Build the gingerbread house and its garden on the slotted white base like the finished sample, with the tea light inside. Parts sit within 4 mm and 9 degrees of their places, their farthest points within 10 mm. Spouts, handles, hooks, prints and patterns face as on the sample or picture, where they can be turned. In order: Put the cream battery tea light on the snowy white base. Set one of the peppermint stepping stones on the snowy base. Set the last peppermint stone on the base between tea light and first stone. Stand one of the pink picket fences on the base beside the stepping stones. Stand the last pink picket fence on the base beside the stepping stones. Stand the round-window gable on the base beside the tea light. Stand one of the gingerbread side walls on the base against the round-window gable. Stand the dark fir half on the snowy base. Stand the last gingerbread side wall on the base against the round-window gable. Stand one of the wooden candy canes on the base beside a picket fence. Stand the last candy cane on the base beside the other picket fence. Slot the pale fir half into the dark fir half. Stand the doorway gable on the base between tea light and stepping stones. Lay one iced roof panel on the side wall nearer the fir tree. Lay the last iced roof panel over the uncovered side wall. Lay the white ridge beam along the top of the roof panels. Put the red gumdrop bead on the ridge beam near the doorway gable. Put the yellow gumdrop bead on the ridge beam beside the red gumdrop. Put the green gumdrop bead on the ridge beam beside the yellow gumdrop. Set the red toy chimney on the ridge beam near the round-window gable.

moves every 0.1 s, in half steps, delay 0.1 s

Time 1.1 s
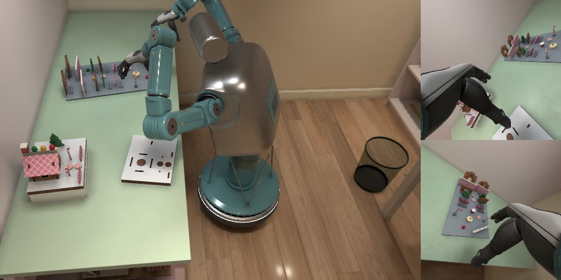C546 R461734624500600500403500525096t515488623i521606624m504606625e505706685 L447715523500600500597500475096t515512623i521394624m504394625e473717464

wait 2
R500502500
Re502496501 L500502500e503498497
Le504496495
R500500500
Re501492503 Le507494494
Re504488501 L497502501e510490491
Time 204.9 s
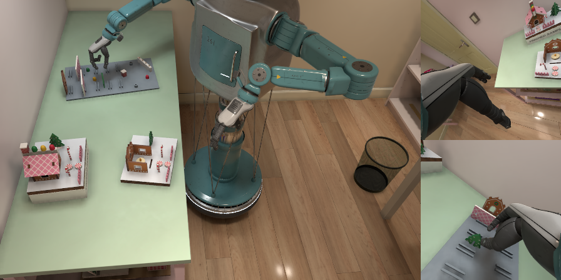C546 R387766605507597477403500474012t515528625i516565625m506544574e458704673 L525715455500600500567500574096t515512623i521394624m504394625e615662466

R502550501
R500556500
R500552500
R500538500
R500520500
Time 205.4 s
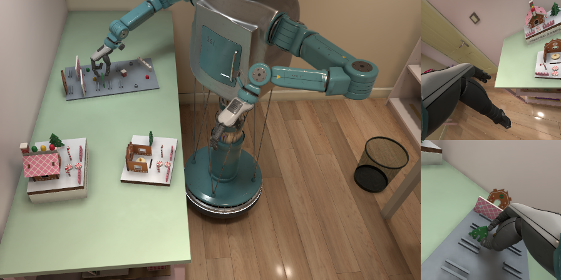C546 R387778605506597477404500474012t515528625i516565625m506544574e459709670 L525715455500600500567500574096t515512623i521394624m504394625e615662466

hold
hold
hold
Rt500507500i500495500
hold
Rt500507500i500495500
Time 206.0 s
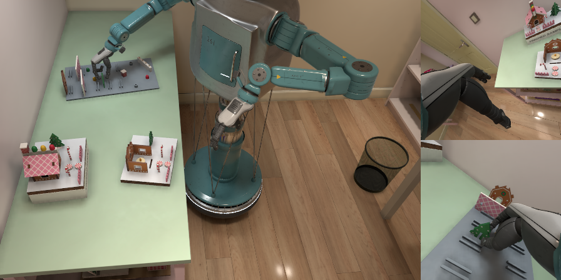C546 R387781605506597477403500474008t515531625i516563626m506544574e459711669 L525715455500600500567500574096t515512623i521394624m504394625e615662466

Rt500506500i500495500
Rt500506499i500495500
Rt500506499i501494500
Rt500505500i501494500
Rt500502499i500497499
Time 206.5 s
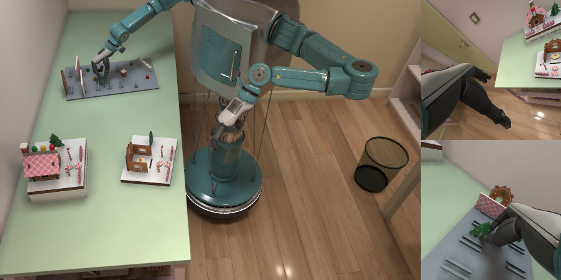C546 R387781605506597477403500474000t515539625i516557626m506544574e459711669 L525715455500600500567500574096t515512623i521394624m504394625e615662466

Rt501506498i501493497m500500498
Rt501511495i502489495m500500497
Rt501512495m500500497
Rt501512496i502488496m500500497
Rm500500497
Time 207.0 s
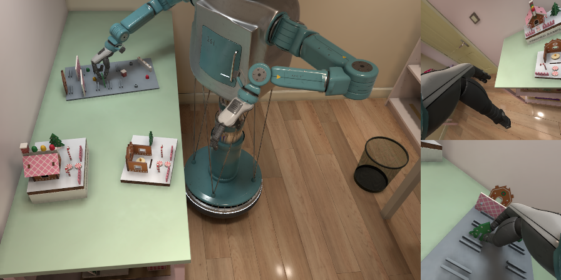C546 R387781605506597477403500474000t515540624i516555625m506544571e459711669 L525715455500600500567500574096t515512623i521394624m504394625e615662466

Rm500500497
Rm500500497
R500498500
R500484500t502512496m500500497
R500470500
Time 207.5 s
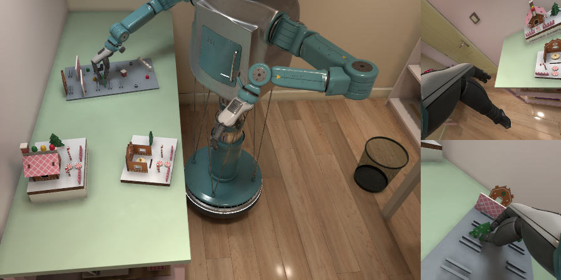C546 R387780605506597477403500474000t515540624i516555626m506544567e459711669 L525715455500600500567500574096t515512623i521394624m504394625e615662466

R500466500m500500497
R500470500
R500480500
Rm500501498
hold
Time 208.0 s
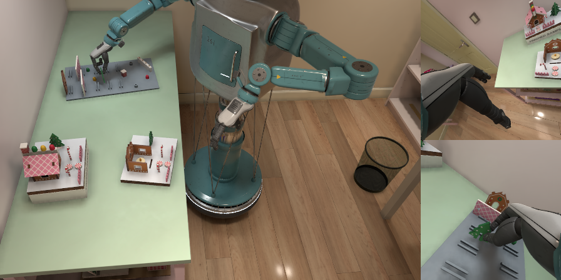C546 R387773605506597477403500474000t515540624i516555626m506544564e459707671 L525715455500600500567500574096t515512623i521394624m504394625e615662466

hold
R510498487500496500500e496496500
R520494471500492500500
R532490452500484500500
R543486435498478499500
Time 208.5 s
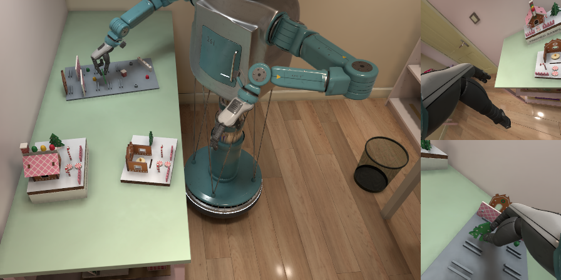C546 R390772601507597477405500470000t515540624i516555626m506545562e458707671 L525715455500600500567500574096t515512623i521394624m504394625e615663466

R552482422498472499500
R559482416498470499500
R560480412497470501500
R560480412497470501500
R560480412498468499500
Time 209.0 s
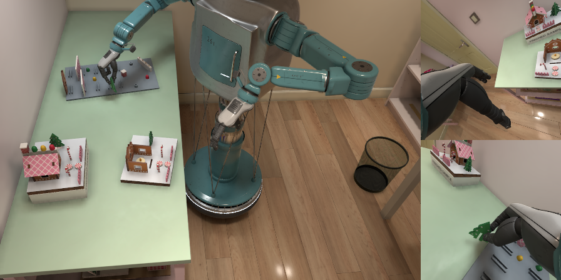C546 R404768579512597478415498447000t515540624i516555626m506545562e453709667 L525715455500600500567500574096t515512623i521394624m504394625e615662466

R560480412496468499500
R560480412496470499500
R560482412498470499500
R560482412498470499500
R560480412498470499500
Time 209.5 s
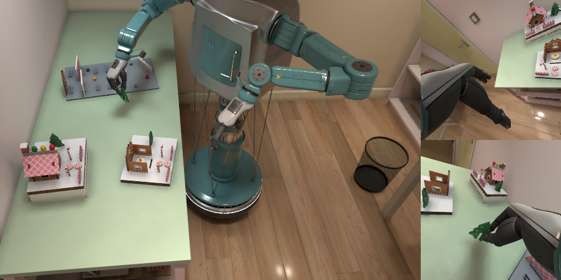C546 R420763556518597481434498425000t515540624i516555626m506545562e446714656 L525715455500600500567500574096t515512623i521394624m504394625e615662466

R561480410496468499500
R561480410496468499500
R560480412498470499500
R559480411498470499500
R559482411498470499500
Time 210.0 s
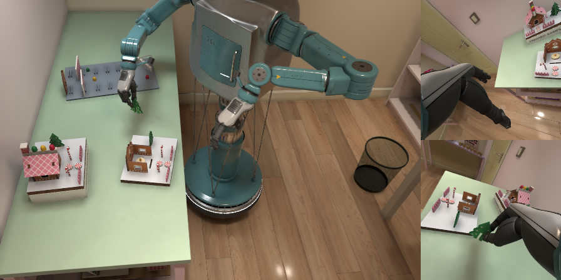C546 R437757532523596486457497410000t515540624i516555626m506545562e441724635 L525715455500600500567500574096t515512623i521394624m504394625e615662466

R559484416497470501500
R554490422497474501500
R546498432498478499500
R530512456498484499500
R514520480498492499500
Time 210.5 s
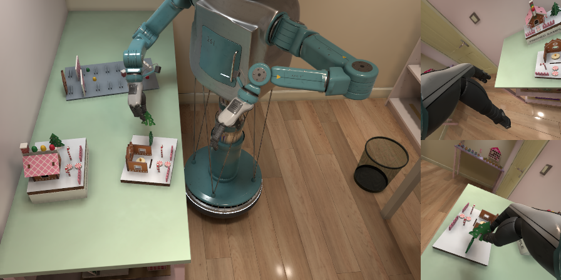C546 R450755512526596490480495402000t515540624i516555626m506545562e440728612 L525715455500600500567500574096t515512623i521394624m504394625e615662466

R504516495
R501506498
hold
hold
hold
R500508500
